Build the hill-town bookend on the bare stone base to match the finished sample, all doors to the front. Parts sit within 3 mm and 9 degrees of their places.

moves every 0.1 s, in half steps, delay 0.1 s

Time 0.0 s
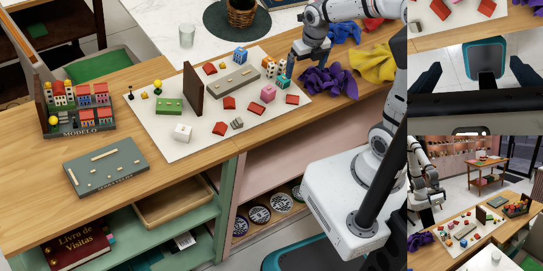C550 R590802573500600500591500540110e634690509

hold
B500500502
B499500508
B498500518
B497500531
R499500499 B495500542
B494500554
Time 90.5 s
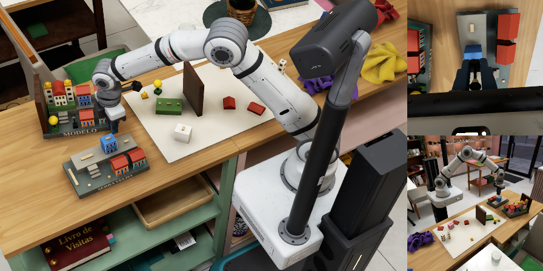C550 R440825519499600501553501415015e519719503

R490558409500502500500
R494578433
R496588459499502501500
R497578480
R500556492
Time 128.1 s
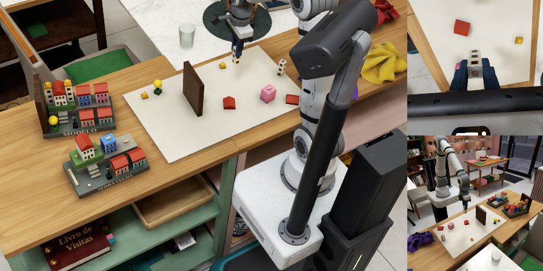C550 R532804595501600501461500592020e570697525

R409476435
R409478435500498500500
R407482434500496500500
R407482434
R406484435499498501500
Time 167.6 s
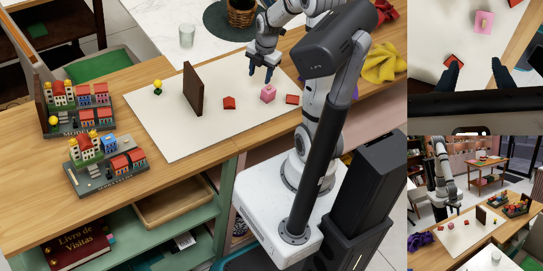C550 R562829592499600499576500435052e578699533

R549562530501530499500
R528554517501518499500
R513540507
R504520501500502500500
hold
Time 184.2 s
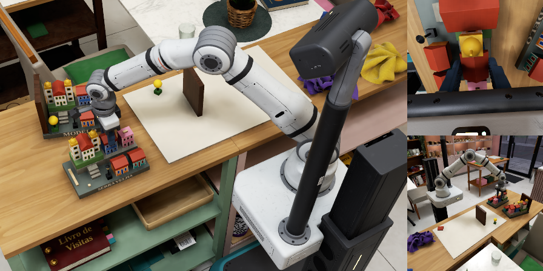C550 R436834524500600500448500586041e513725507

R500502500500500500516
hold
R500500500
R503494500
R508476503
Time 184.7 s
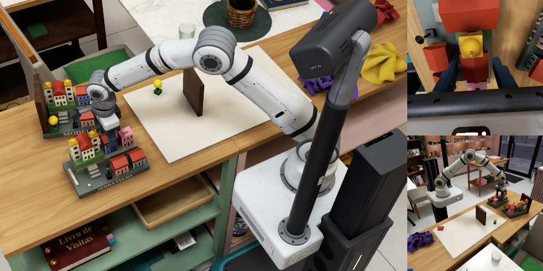C550 R436835524500600500448500586057e513725507

R517460509500502500500
R541448519500506500500
R565446529500508500500
R583452536500510500500
R591464542499512499500
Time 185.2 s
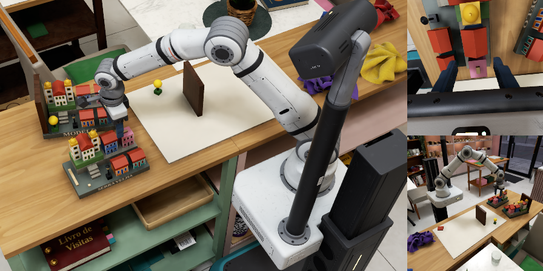C550 R447823529499600501452499588057e525714509

R596474543499512499500
R599478544500512500500
R601482544501512499500
R600486545501512499500
R598490546499514499500
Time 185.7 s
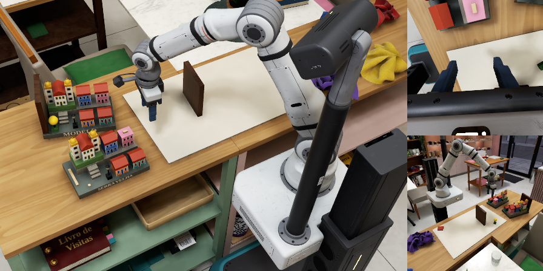C550 R473817540499600500462499593057e544702511

R598492546499514499500
R600492545501512499500
R600494545501512499500
R600496545501512499500
R600496545500512500500
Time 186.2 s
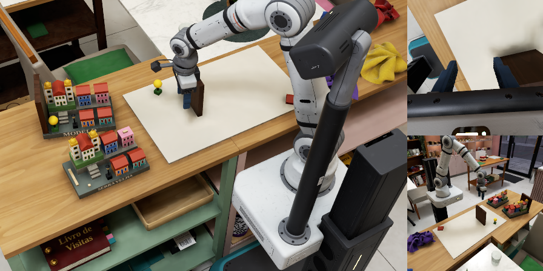C550 R499815553499600500474500597057e560696512

R600498545499512499500
R600498545500514497500
R598500546501514499500
R598502546501512499500
R600506545501512499500
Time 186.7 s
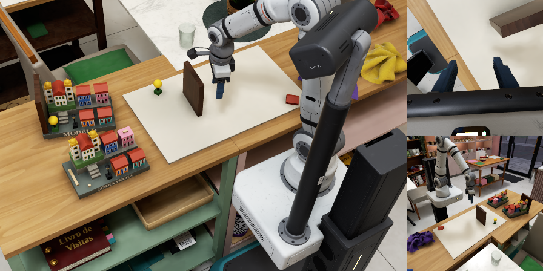C550 R526815565499600500486500599057e572693513

R598508546501512499500
R598508546500512497500
R598512546500514497500
R598516546500514500500
R598522546500512500500
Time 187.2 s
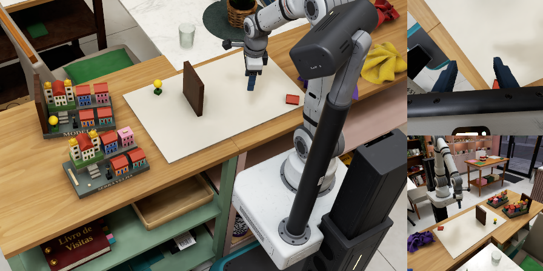C550 R552817577500600500498500600057e579693517

R597526548501512499500
R594532548501512499500
R591540545500512497500
R589550542500510497500
R580564539501510499500
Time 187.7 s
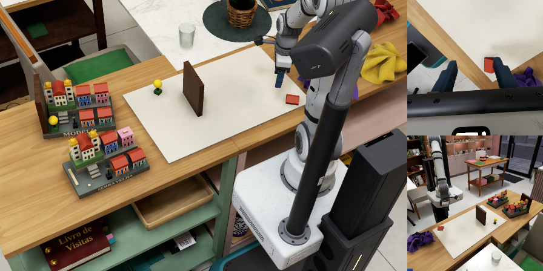C550 R578826588499600499509501600057e585697530

R570574535501510499500
R551580526
R532578516501504499500
R515562510
R507542504
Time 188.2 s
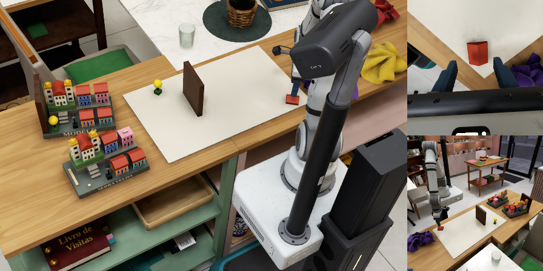C550 R592845595500600500515500599057e591707549

R501522501
hold
hold
hold
R500516500
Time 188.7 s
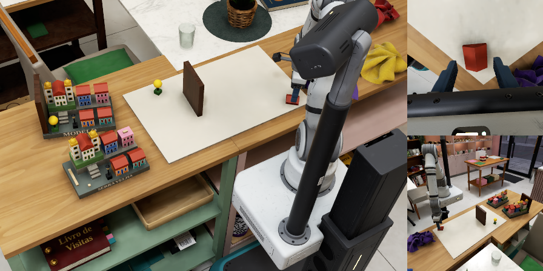C550 R592849595500600500515500599057e591709551

R500532500
R500538500
R501532501
R500518500
hold
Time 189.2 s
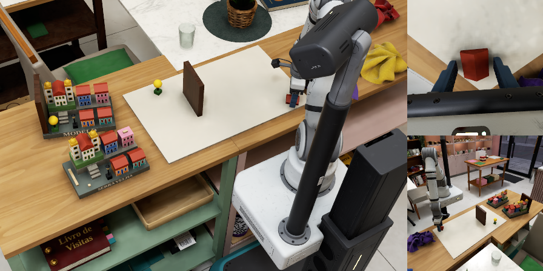C550 R593857595500600500515500599057e591713557

hold
hold
R500500500500500500460
R500500500500500500460
R500500500500500500460
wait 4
R500500500500500500460
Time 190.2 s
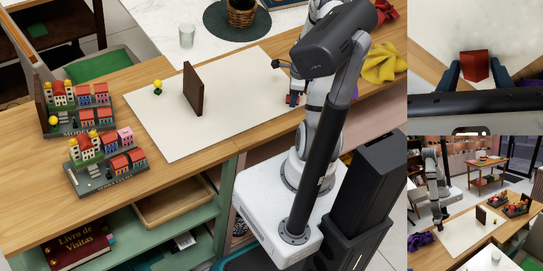C550 R592857595500600500515500599041e591713557

R500500500500500500460
R500500500500500500490
R499496499500498500490
R497476497500498500490
R489454494
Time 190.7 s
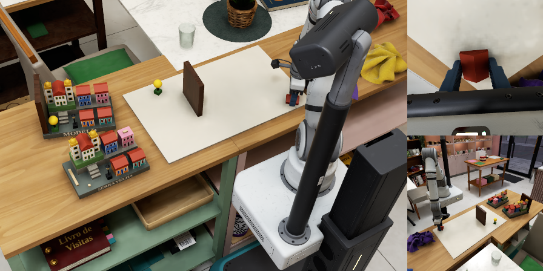C550 R592855595500600500514500599041e591712555

R470434487500496500500
R451424478499494499500
R431426470499490499500
R418434462500488500500
R411444461499488501500
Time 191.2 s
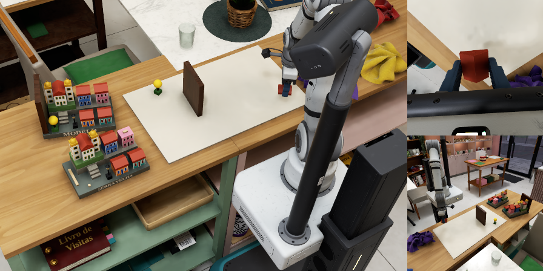C550 R578837589501600501507499600041e583700538

R407452457499488501500
R404458457499486501500
R400464455499486501500
R399468456499486501500
R399470456499486501500
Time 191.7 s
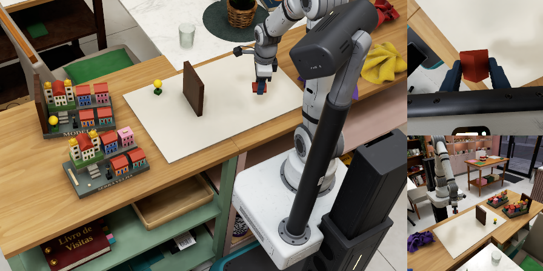C550 R552826577501600500495500600041e575695523

R399472456500486503500
R397476455500486503500
R397478455499486501500
R396480456499484501500
R396482454499484501500
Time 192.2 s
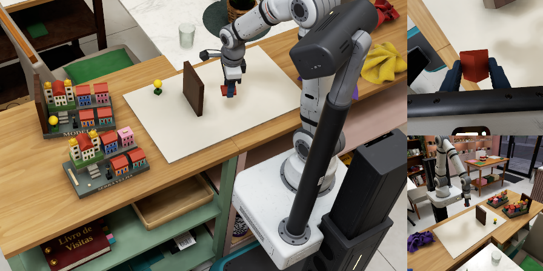C550 R525819565501600501482500598041e568694516

R396482454499486501500
R394484455499486501500
R394486455499486501500
R394488455499486501500
R394488455499486501500
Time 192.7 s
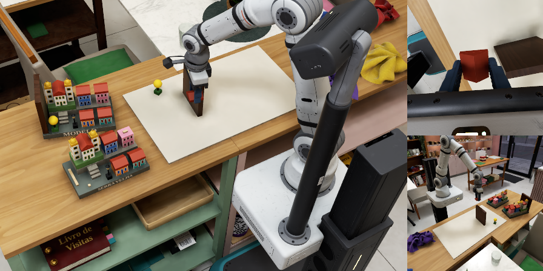C550 R497815553501600500469500595041e557697513

R394492455500484500500
R392496455500484500500
R393502454499486501500
R394506455500486503500
R397514455500486503500
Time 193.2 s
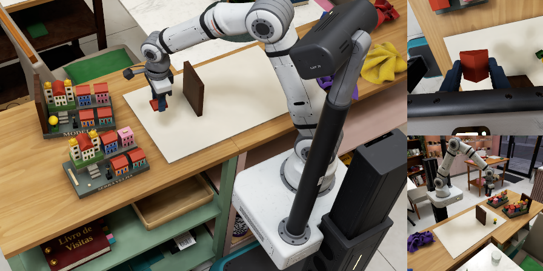C550 R469814541501600500457500590041e541704511

R400524455499486501500
R414542464499488501500
R434554472500492500500
R462550484501496501500
R485538493500498503500
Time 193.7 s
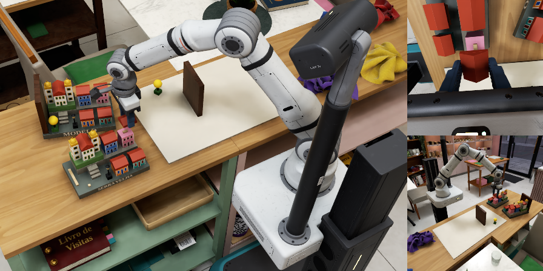C550 R449825532501600500449500586041e524715510

R497520500
R500508500
hold
hold
R500508500
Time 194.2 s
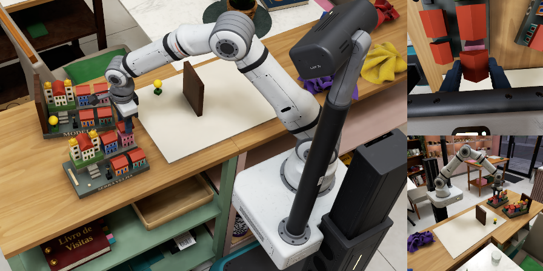C550 R449828531500600500448500586041e523716510

R500520500
R500526500
R500524500
R500518500
R500512500
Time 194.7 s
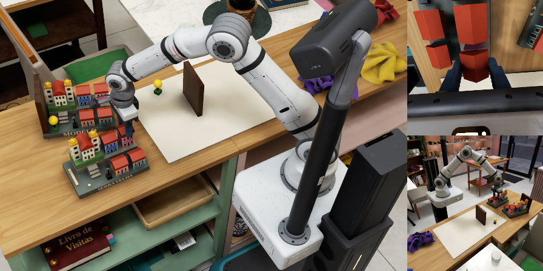C550 R449833531500600500448500586041e521718511

R500510500
R501508499
R501506499
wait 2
R500504500499502499511
hold
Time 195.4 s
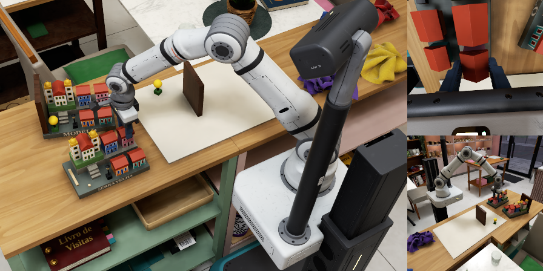C550 R449835531500600500448500586041e520719511

R500504500500500500500
hold
R501486501
R501466504500502500500
R505446517500508500500
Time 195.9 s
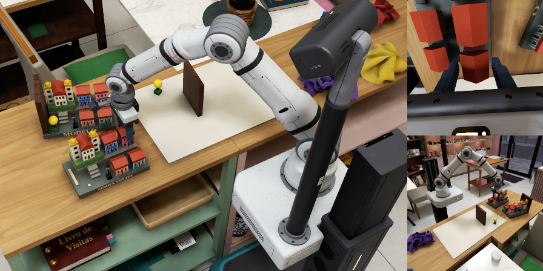C550 R449833532500600500449500586052e521718511

R512434538500518500500
R521442561500530500500
R527462582500538500500
R530486594500544500500
R531504598500546500500
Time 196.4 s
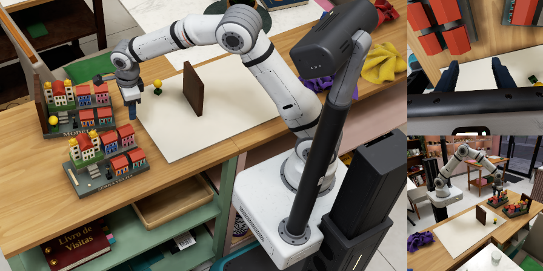C550 R454820546500600500471500596052e528714517

R531514595501546499500
R531520595501544499500
R530528594500544500500
R529530595500544500500
R530532594500544500500
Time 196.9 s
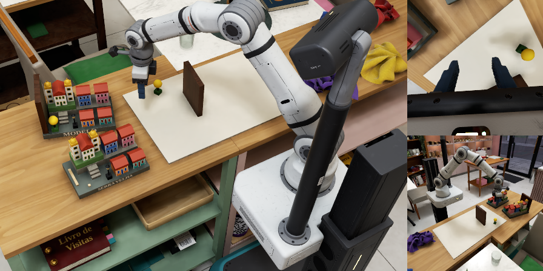C550 R462825572500600499513501599052e529719531

R530534594501544499500
R529538587501542499500
R525540577501536501500
R519538560501528501500
R511532537500518500500
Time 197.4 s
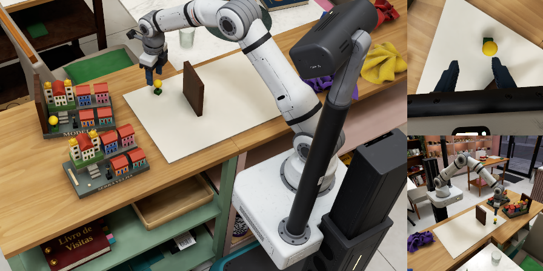C550 R469835595500600499548501588052e529728544

R505524517501508499500
hold
hold
hold
hold
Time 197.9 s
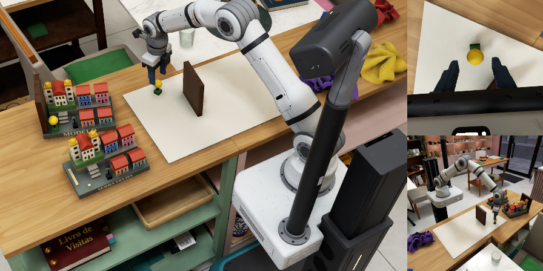C550 R470839598500600500553500585052e529730546

R500512500500500500494
R501524501
R501534501
R500536500
R501532499
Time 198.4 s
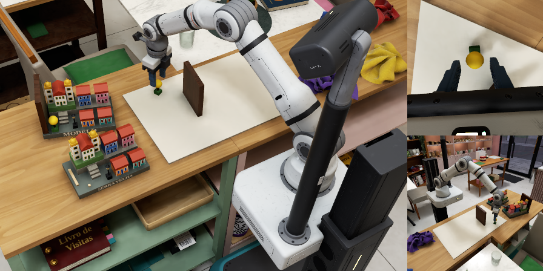C550 R471845599500600500553500585046e527734547

R500522500
R500512500
hold
hold
hold
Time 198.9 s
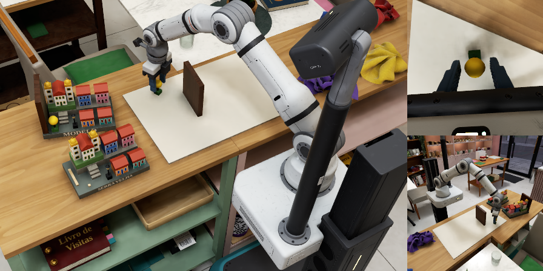C550 R471849599500600500553500585046e526735548

hold
R500500500500500500460
R500500500500500500460
R500498500500500500460
R500498500500500500460
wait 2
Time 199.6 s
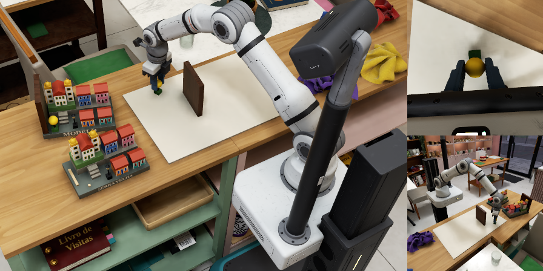C550 R470849599500600500553500585030e526735548

R501496499
R501476496
R500454492
R497430477500502500500
R496416459500504500500
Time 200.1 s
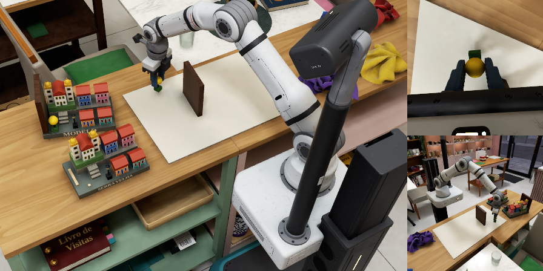C550 R470840597500600500554500584030e528730545

R494414436500506500500
R490424421500510500500
R485440408499510499500
R483452402499510499500
R478462401500512500500
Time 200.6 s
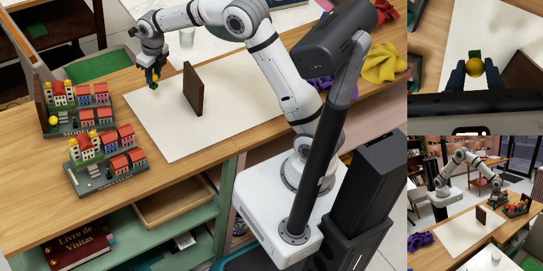C550 R467822575500600500560500580030e533715530

R476468398499512501500
R473474398497512500500
R469480399499512499500
R463486399500512500500
R460490399500512500500
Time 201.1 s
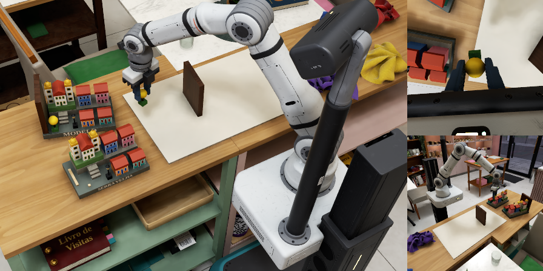C550 R459816548500600500569500572030e533710516

R459492401499514501500
R456496403499514501500
R452500405499512501500
R447502406499512499500
R443508407499512499500
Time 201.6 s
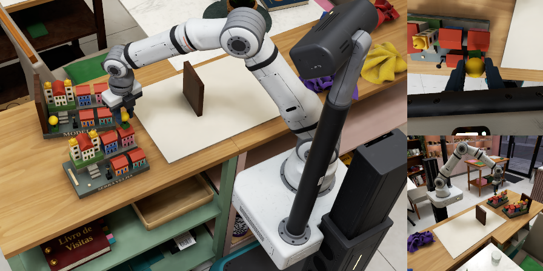C550 R447815522500600500577500563030e527712505

R442516409499512501500
R440524413499512501500
R439532417500512500500
R439550423500510500500
R444566431499510501500
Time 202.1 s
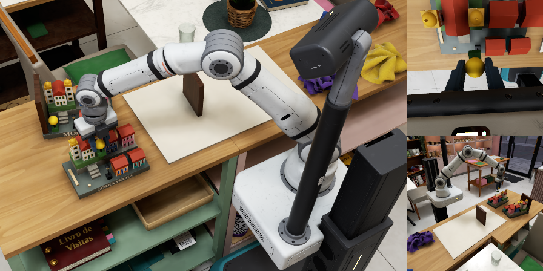C550 R431823499501600500584499555030e514723495

R460576450499508501500
R473578470
R486564486500502503500
R494544494
R500522500
